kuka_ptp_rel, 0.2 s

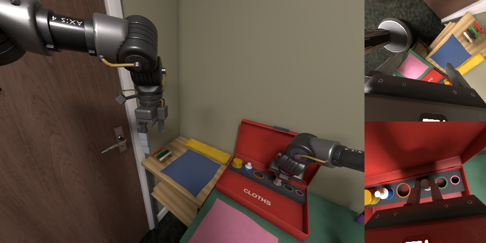R joints 98 31 -115 82 -62 -24 -14, 702 -340 88, 52 -25 -82, -43 -90 0, 24. L joints 144 20 -123 102 -69 47 75, 484 191 363, 0 0 -100, 100 0 0, 110. Torso joints 686. Base. Camera 140 20 612, 87 20 -45, 22 -98 0

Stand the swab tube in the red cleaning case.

R: PTP_REL {A1 -0.52, A2 -0.07, A3 -0.08, A4 -0.28, A5 0.48, A6 -0.26, A7 -0.19}
R: GRIP(20.1)
